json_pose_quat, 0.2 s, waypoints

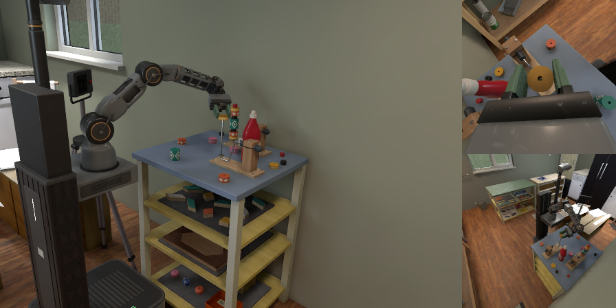R 510 -296 1144, -47 -71 -52, -84 55 1, 45. Base. Camera -695 -1289 1527, 74 58 -35, 63 -78 6
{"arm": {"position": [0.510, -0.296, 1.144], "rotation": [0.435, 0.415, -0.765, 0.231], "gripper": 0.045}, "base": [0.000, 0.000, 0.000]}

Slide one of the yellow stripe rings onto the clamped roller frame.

{"arm": {"position": [0.510, -0.296, 1.139], "gripper": 0.036}}
